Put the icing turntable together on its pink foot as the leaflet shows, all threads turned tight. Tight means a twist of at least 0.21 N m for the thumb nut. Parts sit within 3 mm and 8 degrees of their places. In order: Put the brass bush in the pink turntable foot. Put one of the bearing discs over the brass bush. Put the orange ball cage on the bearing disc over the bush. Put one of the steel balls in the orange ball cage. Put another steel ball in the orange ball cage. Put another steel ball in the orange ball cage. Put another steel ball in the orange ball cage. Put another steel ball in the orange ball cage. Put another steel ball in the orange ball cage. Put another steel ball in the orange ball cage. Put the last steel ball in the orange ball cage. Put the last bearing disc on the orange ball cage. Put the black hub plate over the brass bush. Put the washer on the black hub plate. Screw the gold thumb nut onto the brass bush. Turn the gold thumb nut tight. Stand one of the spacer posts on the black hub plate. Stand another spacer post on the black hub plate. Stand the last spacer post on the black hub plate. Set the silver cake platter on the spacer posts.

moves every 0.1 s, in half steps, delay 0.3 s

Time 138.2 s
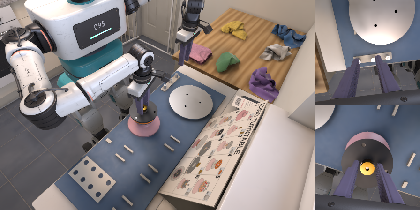C551 R494656368500600500456500410039e435597322 L540644430500600500439500421036e543573505

R500500500500506500491
R500500500500546500500
R500500500500588500500
R500500500500606500500
R500500500500610500500
R500500500500610500500
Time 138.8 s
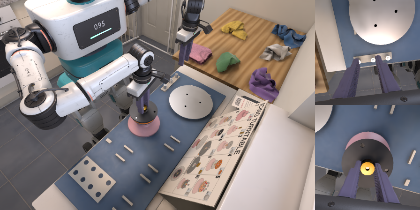C551 R494656368500600500443500418029e435597322 L540644430500600500439500421036e543573505

R498500499500610500500
R498500499500610500500e500492500
R498500499500610500500
R498500499500610500500
R498500499500610500500
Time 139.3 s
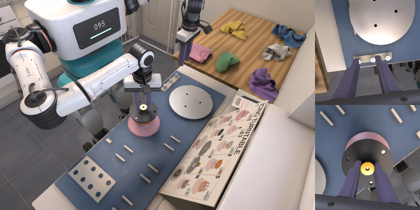C551 R494656368500600500400500505029e435597322 L540644430500600500439500421036e543573505

R498498499500610500500
R498498499500610500500
R497498500500610500500
R497498500500610500500
R497498500502612501500e500490500 Le498500499
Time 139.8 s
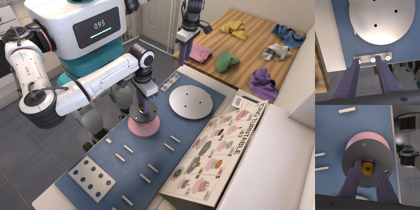C551 R494657368500600500454500589029e435596322 L540644430500600500439500421036e543573505

R497498500502612501500
R497498500500610500500
R497498500500610500500
R499498502500610500500
R499498502500610500500
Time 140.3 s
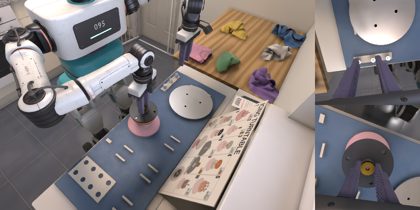C551 R494657368500600500554500584029e435595322 L540644430500600500439500421036e542573505

R499498502500610500500
R499498502500602500500
R499498502500564500500
hold
R499498502501504498500
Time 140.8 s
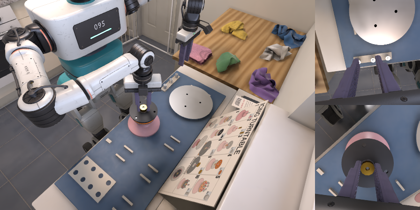C551 R494657368500600500600500497029e435594322 L540644430500600500439500421036e542573505

hold
R499498502500500500500
R499498502500498500510
hold
R499498502500500500500
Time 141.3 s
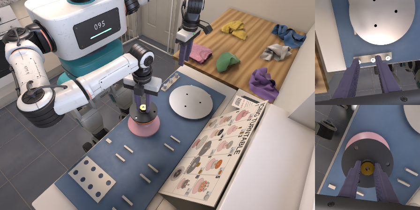C551 R494657368500600500595500468029e435594322 L540644430500600500439500421036e542573505

hold
hold
hold
R501500498500492500500
R500500500500454500500
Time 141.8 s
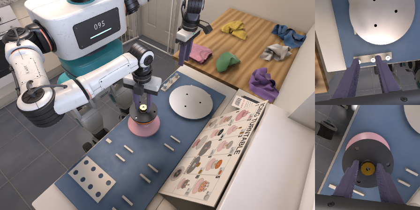C551 R494656368500600500595500468039e435594322 L540644430500600500439500421036e542573505

R500500500500412500500
R500500500500392500500
R500500500500390500500
R500500500500390500500
R500500500500390500500
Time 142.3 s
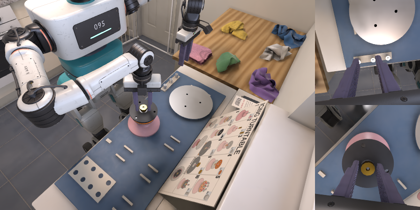C551 R494656368500600500599500513039e435595322 L540644430500600500439500421036e542573505

R500500500500390500500
R500500500500390500500
R500500500500390500500
R500502500500390500500
R500502500500390500500
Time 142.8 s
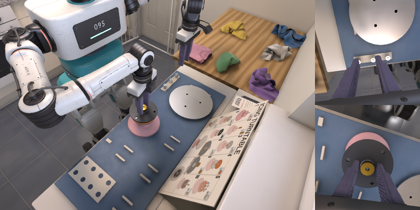C551 R494656368500600500540500592039e435596322 L540644430500600500439500421036e542573505

R500500500500390500500
R500498500500390500500
R500500500500390500500
R500500500500390500500
R500500500500390500500
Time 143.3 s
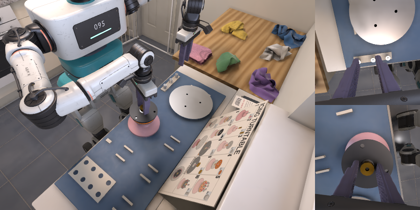C551 R494656368500600500441500581039e435597322 L540644430500600500439500421036e542573505

R500500500500390500500
R500500500500390500500
R500500500500390500500
R500500500500390500500
R500500500500390500500
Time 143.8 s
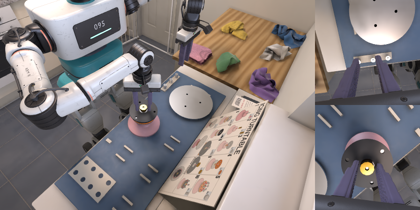C551 R494656368500600500401500490039e435597322 L540644430500600500439500421036e542573505

R500500500500398500500
R501500498499436502500
hold
R500500500500496500500
R499500502500500500483
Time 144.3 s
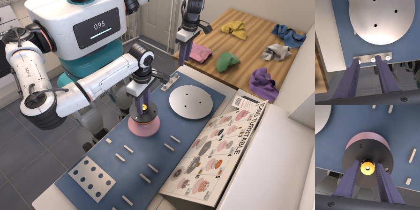C551 R494656368500600500452500412039e435598322 L540644430500600500439500421036e542573505

hold
R500500500
hold
hold
hold
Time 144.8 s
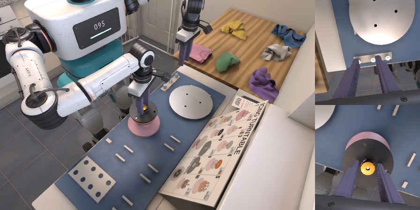C551 R494656368500600500456500410037e436598322 L540644430500600500439500421036e542573505

R500500500500508500500
R500500500500546500490e500494497
R500500500500588500500
R500500500500606500500
R500500500500610500500
R500500500500610500500
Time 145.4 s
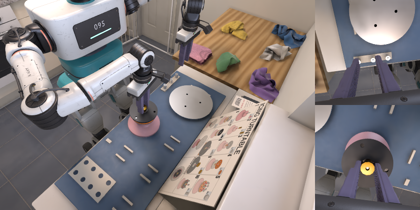C551 R494656368500600500443500418029e436597322 L540644430500600500439500421036e542573505

R500500500500610500500
R498500499500610500500
R498500499498610499500
R498500499500610500500
R498500499500610500500
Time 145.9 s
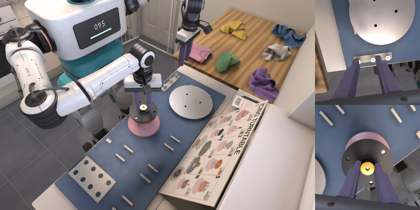C551 R494656368500600500400500505029e435597322 L540644430500600500439500421036e542573505

R498500499500610500500e500492500
R498500499500610500500 Le500504500
R497500500500610500500
R497500500499610502500
R497498500499610502500e500488500
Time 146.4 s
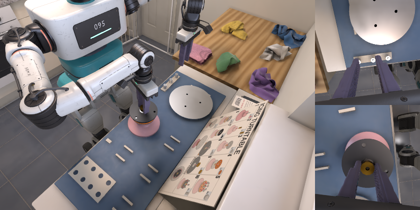C551 R494656368500600500454500589029e435596322 L540644430500600500439500421036e543573505

R497498500500610500500
R497498500500610500500
R497498500500610500500
R499498502500610500500
R499498502500610500500
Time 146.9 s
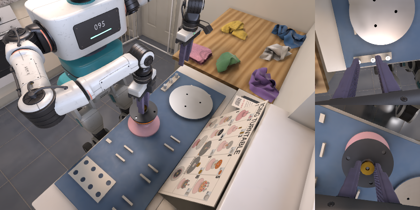C551 R494657368501600500553500585029e435595322 L540644430500600500439500421036e542573505

R499498502500610500500
R499498502500604500500
R499498502500566500500
hold
hold
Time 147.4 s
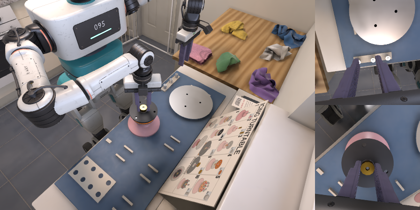C551 R494657368500600500600500497029e435595322 L540644430500600500439500421036e542573505

hold
R499498502500500500510
R499498502500500500509
hold
hold
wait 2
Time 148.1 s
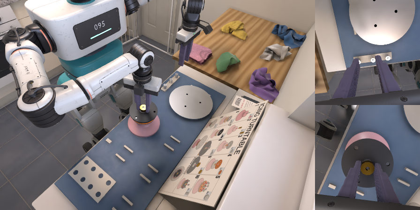C551 R494657368500600500595500468029e435594322 L540644430500600500439500421036e543573505

R501500498500474500500
R500500500500430500500
R500500500500400500500
R500500500500392500500
R500500500500390500500
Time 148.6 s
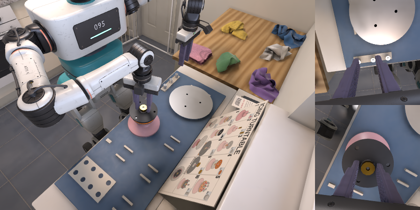C551 R494656368500600500597500476038e435594322 L540644430500600500439500421036e543573505

R500500500500390500500
R500500500500390500500
R500500500500390500500
R500502500500390500500
R500502500500390500500
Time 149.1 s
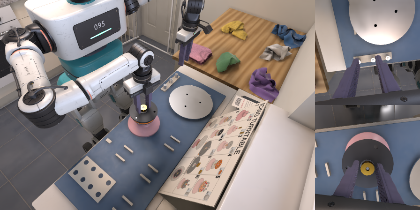C551 R494656368500600500573500568038e435595322 L540644430500600500439500421036e543573505

R500500500500390500500
R500498500500390500500
R500500500500390500500
R500500500500390500500
R500500500500390500500
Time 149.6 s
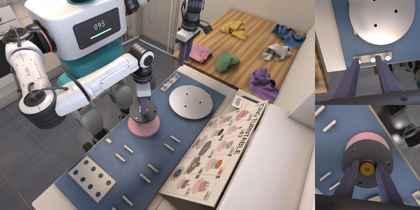C551 R494656368500600500479500598038e435596322 L540644430500600500439500421036e543573505

R500500500500390500500
R500500500500390500500
R500500500500390500500
R500500500500390500500e503496500
R500500500500390500500
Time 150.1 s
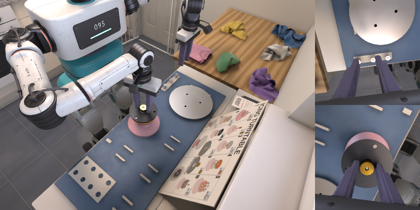C551 R494656368500600500405500531038e435597322 L540644430500600500439500421036e543573505

R501500498500390500500
R501500498500390500500
R500500500500414500500
R499500502500458500500
hold
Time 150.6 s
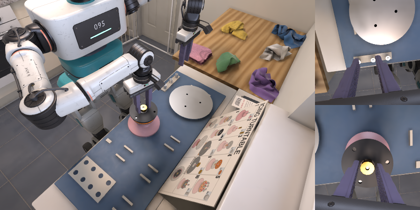C551 R494656368500600500425500434038e435597322 L540644430500600500439500421036e543573505

R500500500
R500500500500500500484
hold
hold
hold
hold
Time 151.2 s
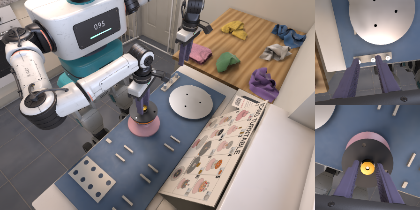C551 R494656368500600501456500410038e435597322 L540644430500600500439500421036e543573505

hold
R501500498500526500492
R501500498500570500500
R501500498499600502500
R501500498499610502500
R501500498498610499500
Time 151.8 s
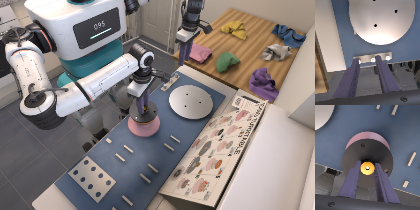C551 R494656368500600501450501414029e435597322 L540644430500600500439500421036e543573505

R501500498498610499500
R500500497500610500500e500492500
R498500499500610500500
R498500499500610500500
R498500499500610500500
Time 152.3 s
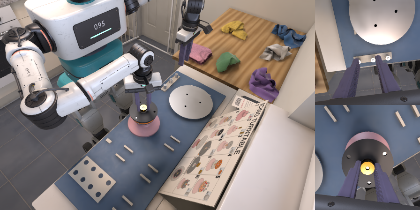C551 R494656368500600500400500495029e435597322 L540644430500600500439500421036e543573505

R498500499500610500500
R498500499500610500500
R498500499500610500500
R497500500500612500500
R497500500500612500500e500490500 Le498500499
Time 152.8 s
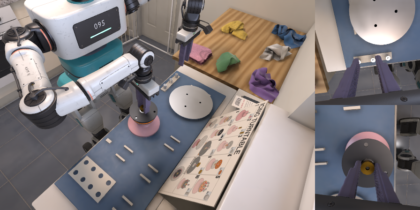C551 R494656368500600500445500583029e435596322 L540644430500600500439500421036e543573505

R497498500502610501500
R497498500502610501500
R497498500500610500500
R497498500500610500500
R499498502500610500500
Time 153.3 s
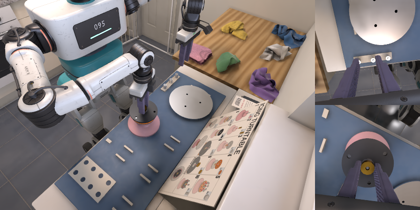C551 R494656368500600500544500590029e435595322 L540644430500600500439500421036e542573505

R499498502502610501500
R499498502502610501500
R499498502500584500500
R499498502500540500500
hold
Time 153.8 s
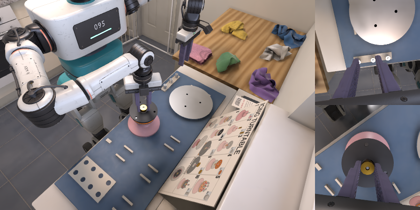C551 R494657368500600500600500507029e435595322 L540644430500600500439500421036e542573505

R499498502500502500500
hold
hold
R500498503500500500510
R500498503500500500509
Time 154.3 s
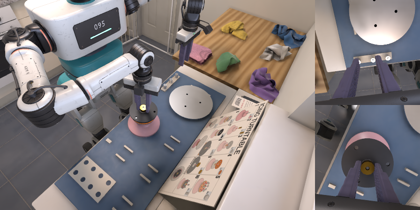C551 R494657368500600500595500469029e435594322 L540644430500600500439500421036e542573505

hold
hold
R498500499500474500500
R498500499500430500500
R500500500500400500500
R500502500500392500500
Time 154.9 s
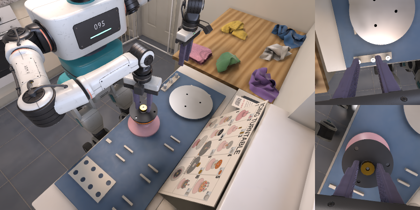C551 R494656368500600500595500468038e435594322 L540644430500600500439500421036e542573505

R501502498500390500500
R501500498500390500500
R500500500500390500500
R499500502500390500500
R500500500500390500500
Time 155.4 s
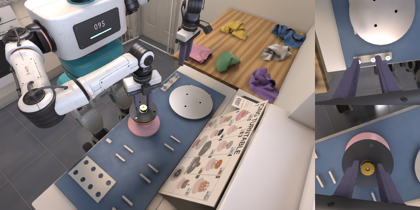C551 R494656368500600500586500551038e435595322 L540644430500600500439500421036e542573505

R500500500500390500500
R500500500500390500500
R500500500500390500500
R500500500500390500500
R500500500500390500500
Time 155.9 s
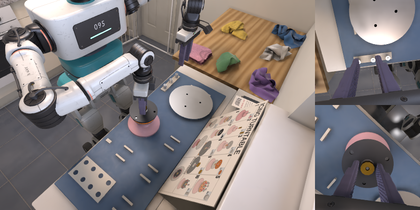C551 R494656368500600500499500600038e435596322 L540644430500600500439500421036e542573505

R500500500500390500500
R500500500500390500500
R500500500500390500500
R500500500500390500500
R500500500500390500500
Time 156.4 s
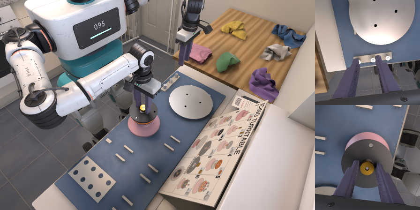C551 R494656368500600500413500550038e435597322 L540644430500600500439500421036e542573505

R500500500500390500500
R500500500500390500500
R500500500500390500500
R500500500499414502500
R500500500499458502500
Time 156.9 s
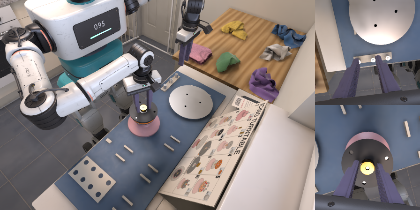C551 R494656368500600500413500451038e435597322 L540644430500600500439500421036e542573505

hold
hold
R501500498500502500484
hold
R500500500
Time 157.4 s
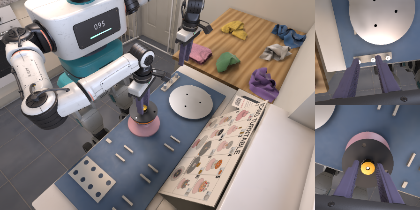C551 R494656368500600500456500410038e436598322 L540644430500600500439500421036e542573505

hold
hold
hold
R500500500500524500500
R500500500500568500492e498494496
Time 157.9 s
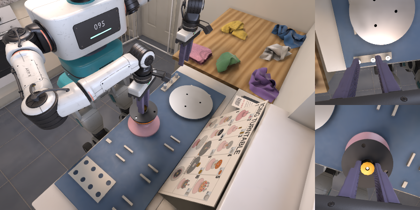C551 R494656368500600500456500410029e436598322 L540644430500600500439500421036e542573505

R500500500500600500500
R500500500500608500500
R500500500500610500500
R500500500500610500500
R500500500500610500500
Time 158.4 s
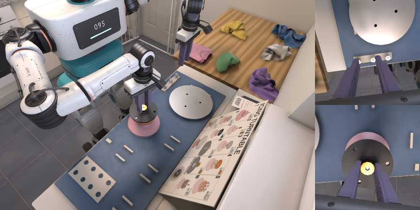C551 R494656368500600500416500446029e435597322 L540644430500600500439500421036e542573505

R500500500500610500500
R500500500500610500500
R500500500500610500500
R500500500500610500500
R500500500500610500500e502492501
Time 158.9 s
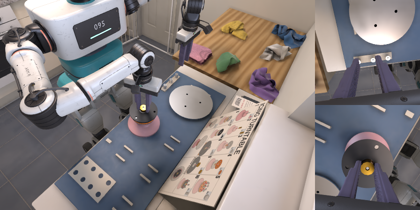C551 R494656368500600500411500545029e435597322 L540644430500600500439500421036e542573505

R500500500500612500500 Le502506501
R500500500500612500500
R500498500500610500500
R500498500500610500500
R500498500500610500500
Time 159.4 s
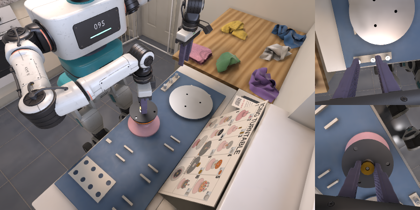C551 R494656368500600500494500600029e435596322 L540644430500600500439500421036e543573505

R500498500500610500500e500492500
R500498500500610500500
R500498500500610500500
R500498500500610500500
R500498500500610500500
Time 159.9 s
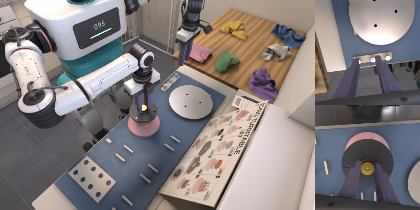C551 R494657368500600500583500556029e435595322 L540644430500600500439500421036e543573505

R500498500500586500500
R500498500500542500500
hold
hold
hold
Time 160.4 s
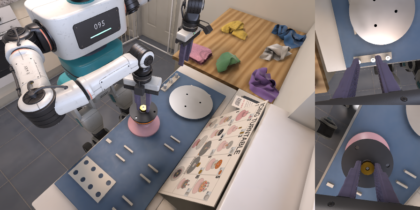C551 R494657368500600500595500470029e435595322 L540644430500600500439500421036e543573505

hold
hold
R500496500
hold
hold
R500496500500500500510
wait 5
R500502500500476500500
R500502500500432500500
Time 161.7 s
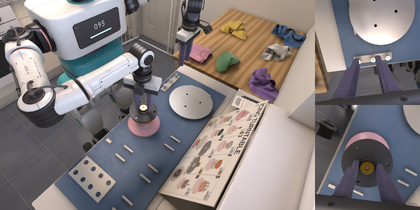C551 R494656368500600500595499469039e435595322 L540644430500600500439500421036e543573505

R500500500500400500500
R500500500500390500500
R500500500500390500500
R498500499499390502500
R498500499500390500500
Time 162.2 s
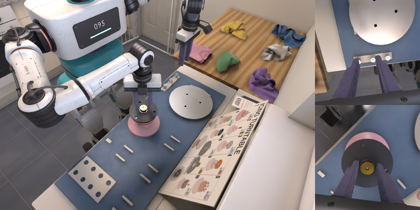C551 R494656368500600500599500512039e435595322 L540644430500600500439500421036e543573505

R500500500500390500500
R500500500500390500500
R502500501500390500500
R500500500500390500500
R500500500500390500500
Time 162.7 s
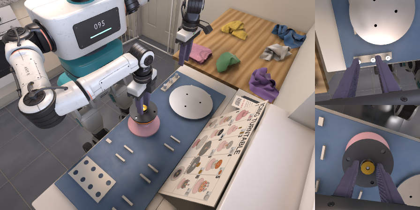C551 R494656368500600500540500592039e435596322 L540644430500600500439500421036e543573505

R500500500500390500500
R500500500500390500500
R500500500500390500500
R500500500500390500500
R500500500500390500500
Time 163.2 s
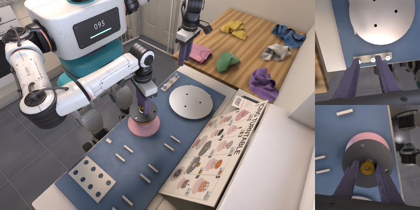C551 R494656368500600500441500581039e435597322 L540644430500600500439500421036e543573505

R500500500500390500500
R500500500500390500500
R500500500500390500500
R500500500500390500500
R500500500499390502500
